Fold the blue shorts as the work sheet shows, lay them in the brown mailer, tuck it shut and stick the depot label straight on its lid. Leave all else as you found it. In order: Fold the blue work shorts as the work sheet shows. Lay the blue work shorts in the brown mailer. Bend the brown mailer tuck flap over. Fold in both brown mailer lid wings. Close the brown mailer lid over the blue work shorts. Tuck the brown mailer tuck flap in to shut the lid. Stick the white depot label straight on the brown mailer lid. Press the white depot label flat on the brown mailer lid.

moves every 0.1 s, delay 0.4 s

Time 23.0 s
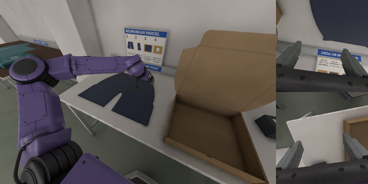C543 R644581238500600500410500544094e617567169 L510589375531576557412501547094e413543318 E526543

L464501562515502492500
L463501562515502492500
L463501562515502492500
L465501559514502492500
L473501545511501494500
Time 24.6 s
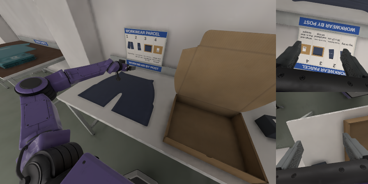C543 R644581238500600500410500544094e617567169 L483590424548541578415500553094e402561318 E526543

Le517464495
Le519465495
Le519468495
Le518473496
hold
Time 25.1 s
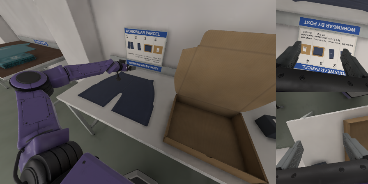C543 R644581238500600500410500544094e617567169 L483590424548540578415500553094e404553317 E526543

Le514483497
hold
Le512487498
hold
Le508491499
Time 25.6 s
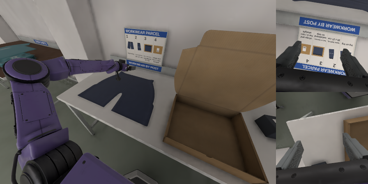C543 R644581238500600500410500544094e617567169 L483590424548541578415500553094e411542316 E526543

hold
Le506493499
hold
hold
Le505496499
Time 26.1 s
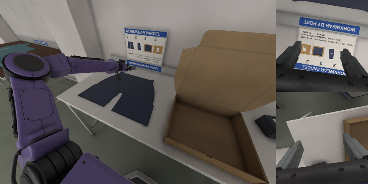C543 R644581238500600500410500544094e617567169 L483590424548541578415500553094e414538315 E526543

hold
R498500503500501500468 L503501496499501501468
R493501511502503499500 L512503485495504505500
R487503521503505498500 L522506473492507510500
R482504528504506497500 L529508465489509514500e536466486
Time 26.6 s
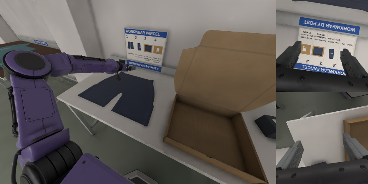C543 R644581238500600500410500544094e617567169 L483590424548541578415500553094e416536315 E526543

R481505531505507496500 L532509460488510516500e540467485
R480505532505507496500 L532510459487511517500e540471484
R479505533505508496500 L531512457486511517500
R479504533505508496500 L531511458487510516500
R479504533505508497500 L532510457487510516500
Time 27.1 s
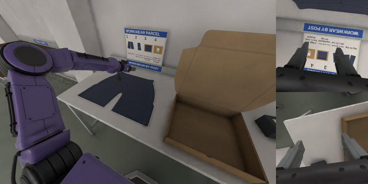C543 R641582242502600502412501548073e619568171 L488591418549548572418497557062e423529312 E526543

R479504533506508497500 L533510457487511516500
R479504533506508497500e509507524 L533509457487511516500
R479504533506508496500e508503523 L532509457487511516500e525493492
R479504533505507496500e508500523 L532509457487511516500e536494490
R479504533505507496500e507499525 L531509458487511516500
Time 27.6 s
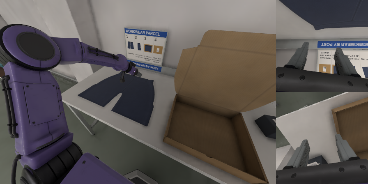C543 R634584254508599507417502556062e622572178 L500595402545569556428491569062e437520306 E526543

R479504533505507496500e506498526 L531509458487511517500
R480505533505508496500e505496525 L532509457487511516500
R480504533505508496500e505495527 L531508457487511516500
R479504533505508496500e505497528 L531508457487511516500
R479504532505508496500 L530507457487511516500
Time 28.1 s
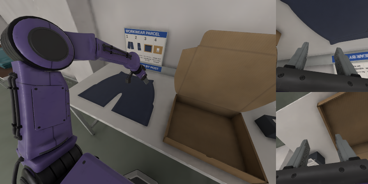C543 R625586268514598513424502565062e626573189 L513599385534587536442489581062e453516301 E526543

R479504532505508496500 L531507457487511516500
R479505532505508497500 L531508457487511516500
R479504532506507497500 L530507458487511516500
R481504530505507497500 L527507461488510515500
R486503521 L519504472491507511500
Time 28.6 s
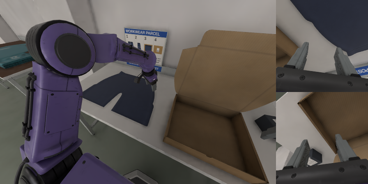C543 R618587280521596517432502573062e628572200 L525602369519597517456493590062e466518299 E526543

L511502484
hold
hold
R499499500
hold
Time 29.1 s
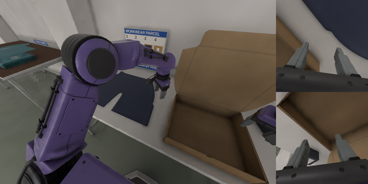C543 R611589291526594520438500579062e628571209 L534604355502600502468499595062e475522299 E526543

B500500501
B500500506
B500500514
B500500525
R499500501 B500500535
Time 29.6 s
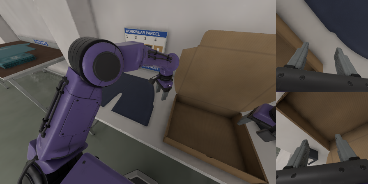C543 R611589292527594521439500579062e628571211 L535604353500600500469500595062e477523299 E526543

R499500502 L498500501 B500500544
B500500552
R499500501 B500500559
B500500567
L499500500 B500500573
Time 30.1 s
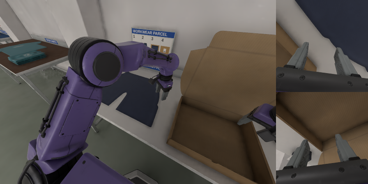C543 R611589292527594521439500579062e628571209 L535604354500600500469500595062e478523300 E526543

B500500579
R499499501 L498500500 B500500582
B500500586
B500500588
R499500500 B500500590
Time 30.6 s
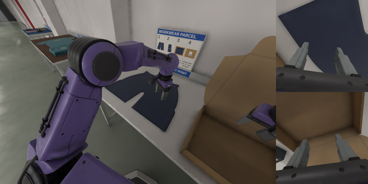C543 R610589292527594521439500579062e628571207 L535604354500600500469500595062e478523300 E526543

B500500589
B500500588
B500500586
R500500500501499500500 B500500584
B500500579
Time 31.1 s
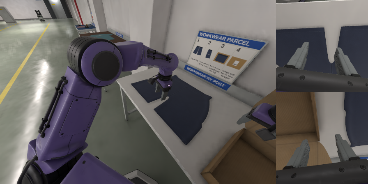C543 R610589292527594520439500579062e628571207 L534604354500600500469500595062e479522300 E526543

B500500574
R500499499 B500500567
L501500499 B500500560
B500500552
R500500499 B500500544
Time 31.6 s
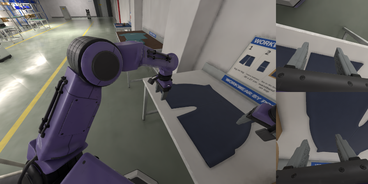C543 R610589292526594521438500579062e628571211 L534604354500600500469500595062e476522299 E526543

B500500536
R501500499500501500500 L501500500 B500500526
B500500516
R501500498 L502500499 B501500506
R501500498 B508500501
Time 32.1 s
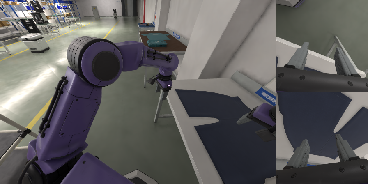C543 R610589292527594521438500579062e628571209 L535604353500600500469500595062e477523299 E526543

B520500499
B534500499
B546500499
L501502504 B557500500
B564500500
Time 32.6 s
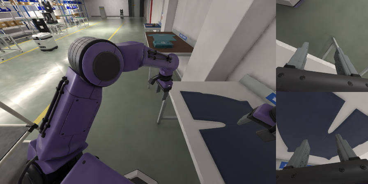C543 R611589292527594521439499579062e628571211 L535604354500600500469500595062e477523300 E526543

B568500500
B568500499
B566500499
B561500499
B553500500
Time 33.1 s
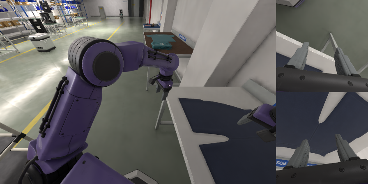C543 R611589292527594521439500579062e627571207 L535604353500600500469500595062e475523296 E526543

B542500500
B528500500
B514500499
B504500493
B499500478
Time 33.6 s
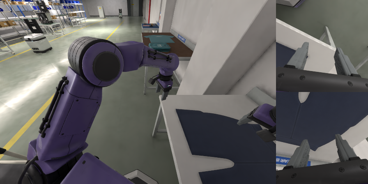C543 R611589292526594521439500579062e628571209 L535605353500600500469500595062e476523298 E526543

R500499498 L500499498 B499500459
B499500442
R503501499500500500500 L503501499500501500500 B500500433
L503500499 B500500430
B500500433
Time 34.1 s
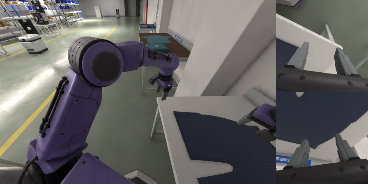C543 R611589292527594521439500579062e629571210 L535604353500600500469500595062e477523299 E526543

R499499499 B500500442
L499500500 B500500457
R499500501 B500500477
L498500502
R497499502 L497500502500499500500
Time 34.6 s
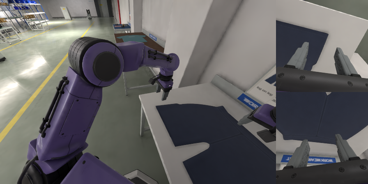C543 R611589292527594521439500579062e628571213 L535604353500600500470500595062e475523299 E526543

hold
hold
L500500499
hold
R500500500
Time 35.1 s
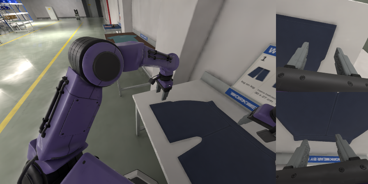C543 R611589292527594521439500579062e628571210 L535604353500600500470500595062e477523299 E526543

hold
hold
hold
E490502
E467507
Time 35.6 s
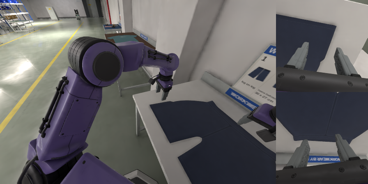C543 R611589292527594521439500579062e628571210 L535604353500600500469500595062e477523299 E526543

E432515
E398522
E372528
E361531
E366530
E387525
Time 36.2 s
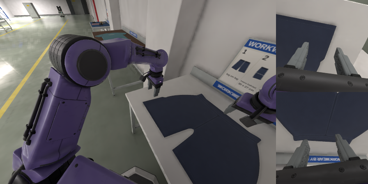C545 R601588308524594525428500569062e630570230 L517604358500600500456500590062e467522296 E517545

E421517
hold
hold
hold
hold
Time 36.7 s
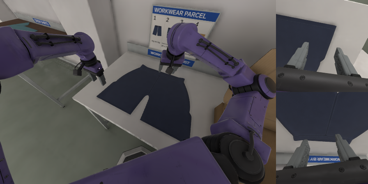C553 R533586356504594534401500512062e603568311 L436601345500600500410500545062e434519265 E480553

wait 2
R498501502 L500501500
R491509516501501500500 L499505500
R483517531503502500500 L499510500500499500500
R476525545504503500500e473516518 L498514500
R472529552505503500500e469520520 L498516500500498500500
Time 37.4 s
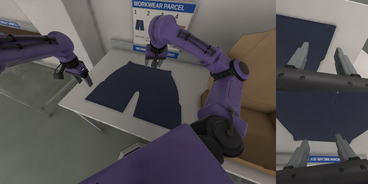C554 R520585359500594534400500501062e595567322 L425601338500600500406500535062e431519258 E474554

R471531555505503500500e464522519 L498516500
R471531555506503500500e464522517 L498516499
R471531555506503500500e461523516 L499516499500498500500
R471531555506503500500 L498516499
R470531555506503499500 L499517500
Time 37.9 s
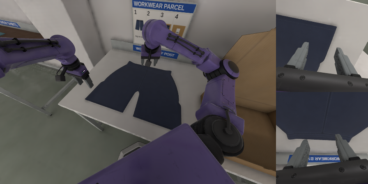C554 R514591370501593537400500503062e588571327 L424604338500600500406500534062e431520259 E474554

R470532555506503499500e457517510 L498517500500499500500
R470531555506503499500e454517508 L499517500500499500500
R471531555506503500500 L498516499500498500500
R471531555506503500500 L499516499
R472532554506502500500 L498517500
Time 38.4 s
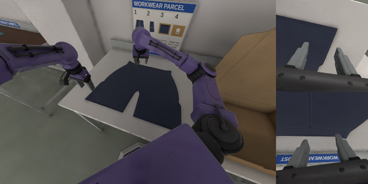C554 R503602390503591542400500508062e574578333 L424610338500600500405500532062e430522261 E474554

R476533548 L498524500500499500500
R482535540e457506498 L498532500
R486537534e461507495 L498539499
R489537529 L499540499
R493528521502500500500 L499530499
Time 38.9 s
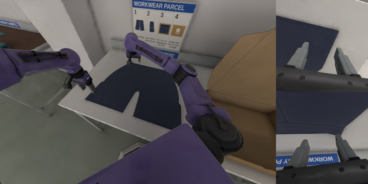C554 R491616413506588547401501512062e551582336 L423617338500600500405500530062e430524264 E474554

R496517512 L499518500501500500500
L500507500
hold
hold
hold
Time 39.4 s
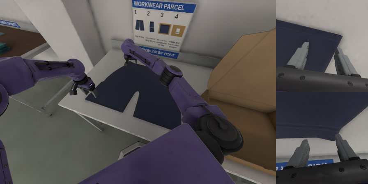C554 R487628424507587549401501512062e538584334 L422630337500600499405500530062e429529268 E474554

hold
L500502500
L501504499
L501507499
L501508499
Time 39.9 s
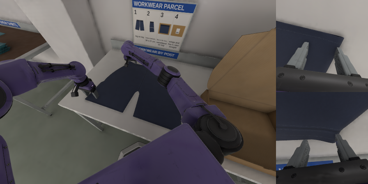C554 R486629425506587550401500512062e537584334 L422631338500600500404500530062e429530268 E474554

L501509499
L501508499
L501507499
L501506500
L501505500
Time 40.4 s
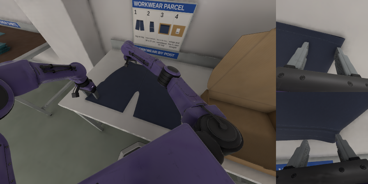C554 R486629425506587550401500512062e538584334 L423633337500600500404500529062e429530268 E474554

L501505500
hold
L500504500
hold
L500503500
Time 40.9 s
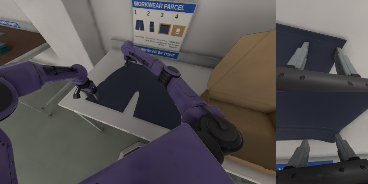C554 R486629425506586550401500512062e538584334 L423635337500600500404500530062e429531269 E474554

hold
L501503500500500500492
hold
L502503499500500500492
L503503499
L503503499500500500495
L504503499
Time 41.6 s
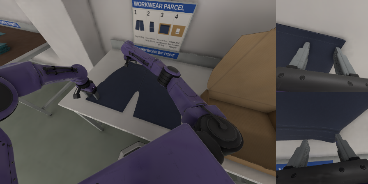C554 R486629425506586550401500512062e537584334 L423635337500600500404500530054e429531269 E474554

L504503499500500500495
L505503498
L505503498499500500494
L505503498
L505503498499500500495
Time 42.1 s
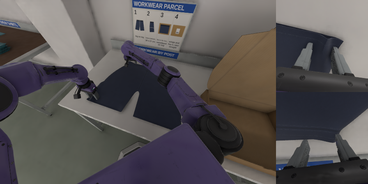C554 R486629425506586550401500512062e538584334 L424635337500600501404500530041e429531269 E474554

L505503498
L504504498500500500494
L505503498
L504503498500500500495
L505503498
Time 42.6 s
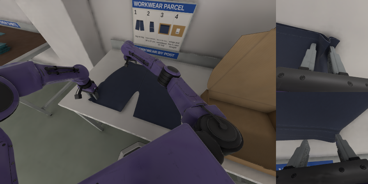C554 R486629425506586550401500512062e537584334 L425635337500600500404500529029e430531269 E474554

L504503498499500500494
L505503498
L504503498499500500495
L505503498
L504504499499500500497
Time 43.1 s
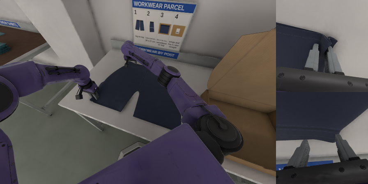C554 R486629425506586550401500512062e538584334 L427635336500600501404500529015e431530269 E474554

L504503499
L504503498
L505503498
L505503498
L505503498500501500490
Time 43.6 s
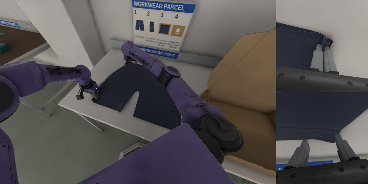C554 R486629425506586550401500512062e538584334 L428635336500600500404500529005e432530269 E474554

hold
hold
L502504499499500499500
R500500500 L502504499
hold
